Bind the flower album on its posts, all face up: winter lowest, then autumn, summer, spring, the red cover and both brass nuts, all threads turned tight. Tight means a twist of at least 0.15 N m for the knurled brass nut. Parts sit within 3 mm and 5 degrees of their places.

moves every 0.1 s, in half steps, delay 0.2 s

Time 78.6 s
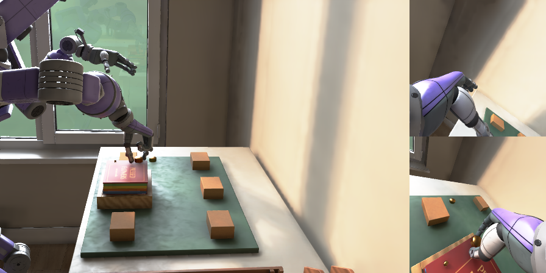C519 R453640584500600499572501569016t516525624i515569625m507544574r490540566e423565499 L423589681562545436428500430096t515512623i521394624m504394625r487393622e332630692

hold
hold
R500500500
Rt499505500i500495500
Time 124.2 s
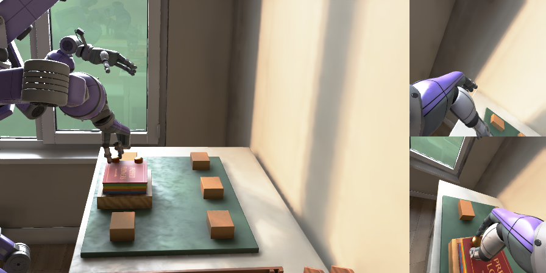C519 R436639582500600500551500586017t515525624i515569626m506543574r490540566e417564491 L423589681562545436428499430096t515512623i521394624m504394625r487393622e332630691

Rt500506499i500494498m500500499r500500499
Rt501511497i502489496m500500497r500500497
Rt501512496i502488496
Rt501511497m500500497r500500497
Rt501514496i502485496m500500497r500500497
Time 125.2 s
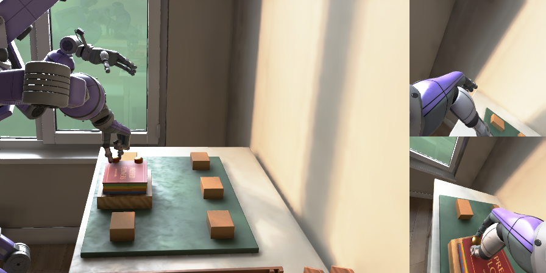C519 R436639582500600499561501579009t514530624i515564625m506543569r490540561e418566491 L423589681562545436428500430096t515512623i521394624m504394625r487393622e332630691

R500500500500608500500t501509497i501490497m500500497e554496608
R500500500499608498500e548486614
R500500500499610498500t502509498m500501498r500501499e537490619
R500500500498608501500t502510497r500502499e520468614
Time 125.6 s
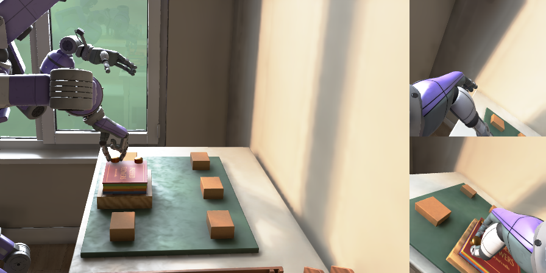C519 R436639582499600500599501514010t515529624i515564625m507544565r490541557e428570507 L424589681562545436428500430096t515512623i521394624m504394625r487393622e332630691

R500500500498606501500t502512497i502489497e507450602
R500498500498606501500i502488497e498454589
R500498500498610501500t502513497e499482569
R500500500498610501500e498490550
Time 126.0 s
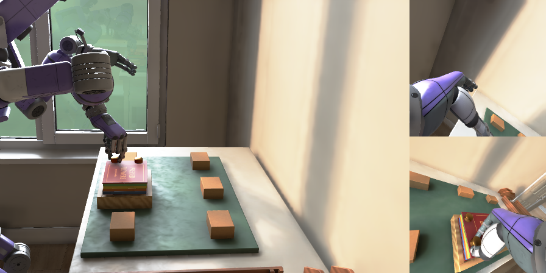C519 R436639582500600501579501439010t515529624i515564625m507545563r490543556e433564531 L424589681562545436428500430096t515512623i521394624m504394625r487393622e332630691

R500500500500608500500t502512497e498494533
R500500500500606500500t502510498i501490497
R500500500500608500500t502509498i501491497
R500500500500606500500t502508498
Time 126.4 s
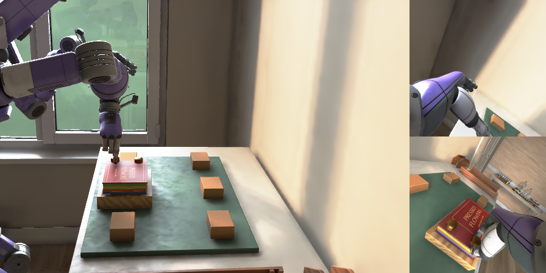C519 R436639582500600500510500401010t515530624i515564626m507545563r490543556e432560542 L424589681562545436428499430096t515512623i521394624m504394625r487393622e332630691

R500500500500608500500t502507498i501493498e503514469
R500500500500608500500t502508498i501492498
R500500500500608500500t501510497i501490497
R499500498500606500500t501511497i501488497
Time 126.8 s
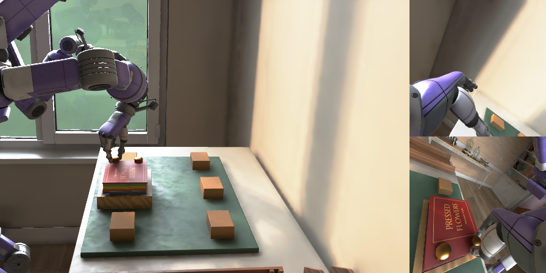C519 R436639582500600500435500424010t515529624i515564625m507545563r490543556e434565539 L424589681562545436428500430096t515512623i521394624m504394625r487393622e332630691

R499500498500604500500i502488497
R500500500500608500500t501512497
R500500500502608499500t502511497
R500500500502608499500i501489497
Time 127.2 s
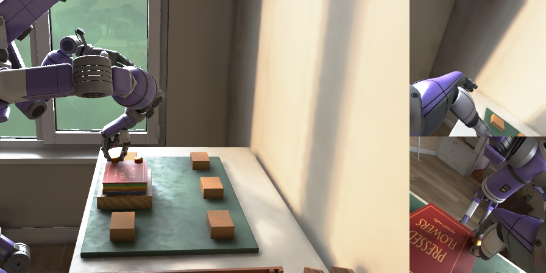C519 R436639582500600500400500494010t515530624i515564625m507544563r490543556e433567526 L424589681562545436428500430096t515512623i521394624m504394625r487393622e332630691

R500500500500604500500t502510498
R499500498501606502500i501490497
R499500498502602499500t501509498e458500424
R500500500500596500500t501508498i501491498
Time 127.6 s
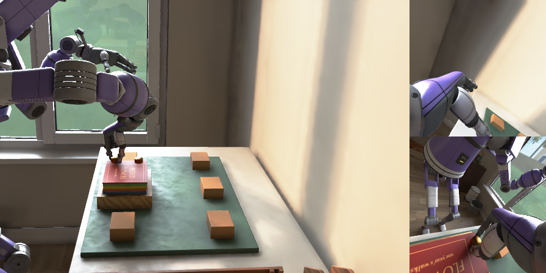C519 R436639582500600499426501568010t515530624i515564625m507544563r490543556e427566507 L423589681562545436428500430096t515512623i521394624m504394625r487393622e332630691

R500500500502568499500t501504499i501495499
R500500500502532499500t501500500i500499500
Rt500499500i500501500
R500500500t501498500i500502500
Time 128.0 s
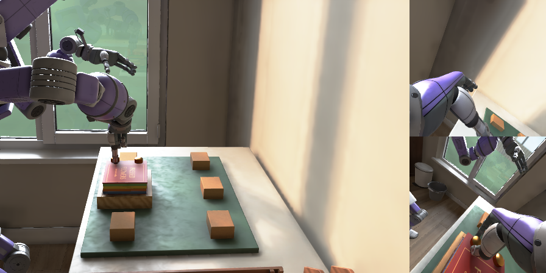C519 R436639582500600500484500599010t515529624i515565626m507544563r490543556e420563495 L423589681562545436428500430096t515512623i521394624m504394625r487393622e332630691

Rt501498500i500502500
Rt501497500i500503500
Rt500498500m500500501r500500501
Rm500499505r500499505
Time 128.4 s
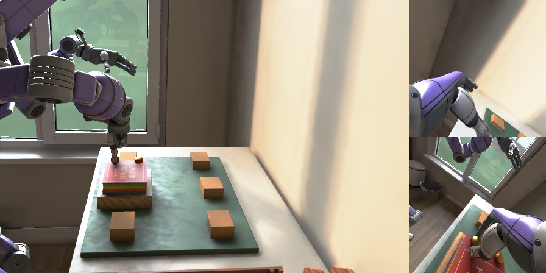C519 R436639582500600500488500599014t515527624i515567626m507544563r490543556e419562494 L423589681562545436428499430096t515512623i521394624m504394625r487393622e332630691

Rm500500506r500497506
Rm500500506r500497507
R500500500500474500500m500500503r500499505e510534505
R500500500498432501500m500500502r500500504
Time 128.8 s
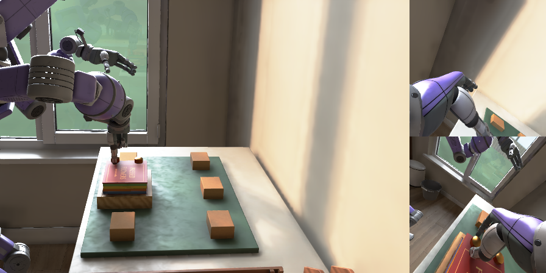C519 R436639582500600500487500599016t515525624i515569626m507544568r490541561e419562494 L423589681562545436428500430096t515512623i521394624m504394625r487393622e332630691

R502502499500406500500m500500502
R501500502502396499500
R501500502500394500500m500500502
R501500502500392500500m499500502
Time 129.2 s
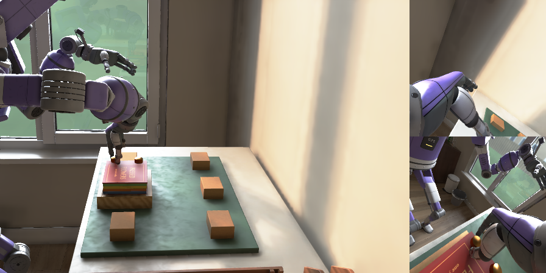C519 R436640582500600500440500580017t515525624i515569626m507544571r490540565e424570499 L424589681562545436428500430096t515512623i521394624m504394625r487393622e332630691

R500500500500390500500
R500500500497390499500m500500502e527498592
R500500500497392499500e520482591
R500500500499394498500
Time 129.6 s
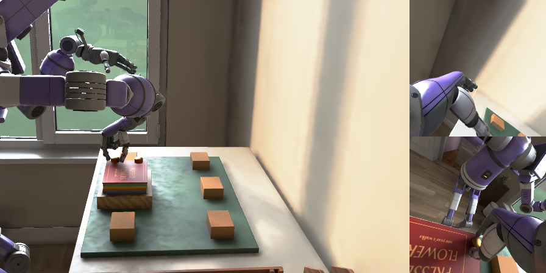C519 R436639582500600501401499512017t515525624i515569626m506544573r490540566e432573516 L424589681562545436428500430096t515512623i521394624m504394625r487393622e332630691

R502498499499390498500
R502500499499394498500e504486556
R500502500499394498500e497470548
R500500500499394498500e492454546
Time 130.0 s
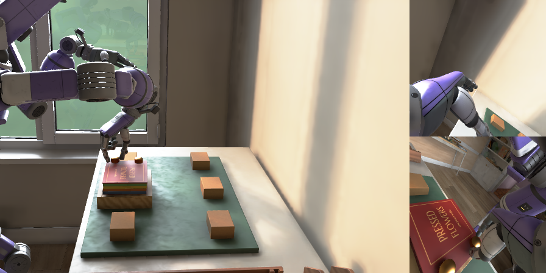C519 R436639582499600501423500436017t515525624i515569626m507544574r490540566e435571533 L423589681562545436428500430096t515512623i521394624m504394625r487393622e333630692

R500500500499394498500e490454530
R500500500500394500500
R500500500500392500500e492472497
R500500500500394500500
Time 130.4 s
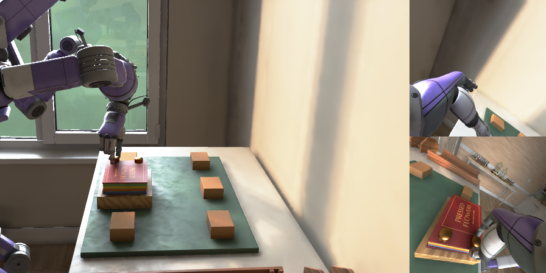C519 R436639582500600500492500400017t515525624i515569626m507544574r490540566e433563542 L423589681562545436428499430096t515512623i521394624m504394625r487393622e332630691

R500498500500394500500
R500500500500394500500
R500500500500394500500
R500500500500394500500
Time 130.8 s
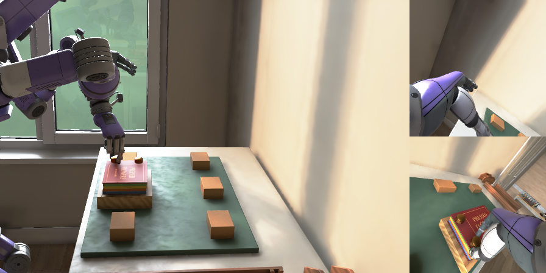C519 R436639582500600500566500425017t515525624i515569626m507544574r490540566e432558538 L423589681562545436428500430096t515512623i521394624m504394625r487393622e332630692

R500500500502394499500
R500500500502392499500e477530378
R500500500500392500500e468548367
R501500497500396500500e455550372
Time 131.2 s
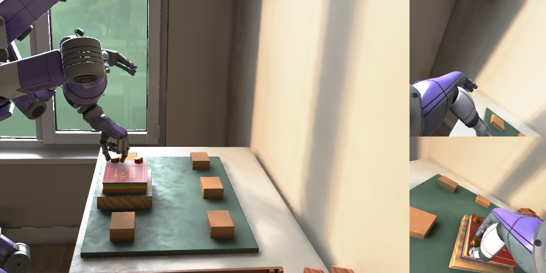C519 R436639582500600500600500496017t515525624i515569626m507544574r490540566e429556522 L423589681562545436428499430096t515512623i521394624m504394625r487393622e332630691

R501500497501400502500
R502500499501404502500
R504500500503418501500e469490458
R504500500504452500500
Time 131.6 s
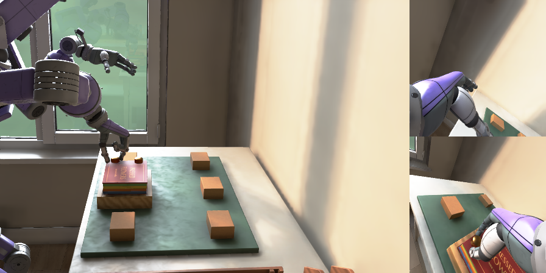C519 R435639582500600499574501567017t515525624i515569626m507544574r490540566e421565497 L423589681562545436428500430096t515512623i521394624m504394625r487393622e332630691

R504498500502484499500
hold
hold
Rt500503500i500495500
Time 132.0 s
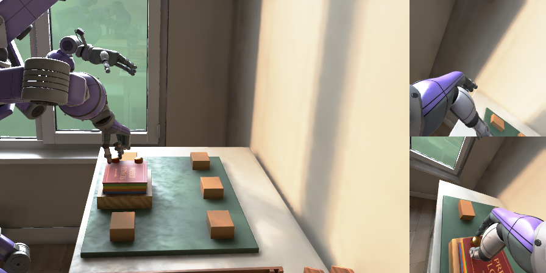C519 R436639582500600500551500586017t515525624i515569626m507544574r490540566e417563491 L423589681562545436428500430096t515512623i521394624m504394625r487393622e332630691

Rt500505500i500494500
Rt500502500i500497500
Rt500506499i501493498m500500499
Rt500511497i501488496m500500497r500500497
Rt501513496i502487496
Rt501513496m500500497r500500497
Rt501513496i502487496m500500497r500500497
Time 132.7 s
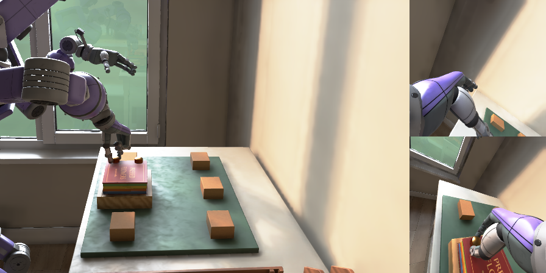C519 R436639582500600500551500586011t515529624i515564625m507544573r490540565e417563491 L423589681562545436428500430096t515512623i521394624m504394625r487393622e332630691

R500500500500510500500t501514496m500500497
R500502500500546500500i502486495m500500497r500500497e511538502
R500500500500584500500m500500497r500501497
R502500499500604500500i502486496m500500497
